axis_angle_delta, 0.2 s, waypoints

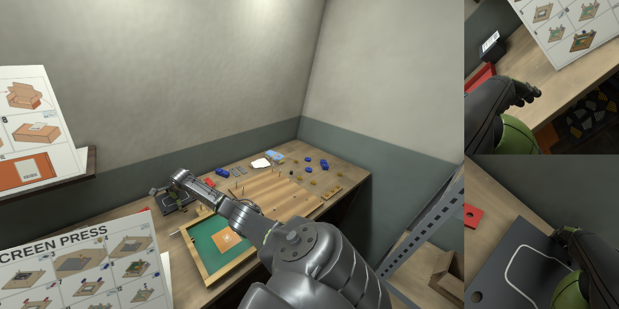R 633 -382 806, 1 1 -100, 96 -28 1, 96, tips 17 -23 116, 21 120 115, 4 120 117, -12 120 114, -28 113 96. L 331 357 969, -1 -1 -100, -91 42 0, 96, tips 15 12 123, 21 -106 124, 4 -106 125, -13 -107 122, -28 -104 102. Base. Head -54 31. Camera 74 -72 1418, 50 -69 -52, -81 -58 0

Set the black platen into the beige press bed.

right position: 0.0 0.0 1.1; rotation: -0.65 -0.37 0.66 0.1; thumb: -0.1 1.5 0.6; index: 0.0 -0.9 0.4; middle: 0.0 -0.5 0.1; ring: 0.0 -0.3 0.1
base: 0.0 0.0 0.0
